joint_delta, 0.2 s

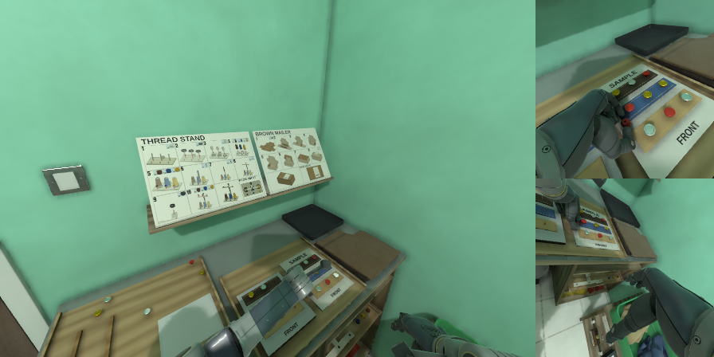R joints 93 15 -56 135 22 -102 -4, 345 -364 107, 5 -4 -100, 95 -31 6, 96, tips 15 -12 123, 21 106 124, 4 106 125, -13 107 122, -28 104 102. L joints -25 59 -46 41 9 -55 82, 614 -209 18, 8 -42 -91, -98 -19 0, 12, tips 18 -28 106, 17 -67 108, 7 -43 75, -10 -40 66, -22 -39 60. Torso joints 533. Base. Camera 126 -11 636, 94 -10 -34, -10 -99 0

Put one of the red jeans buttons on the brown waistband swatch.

L500500501500501499499501t500500500i500501500m500500500r500500500l500500500
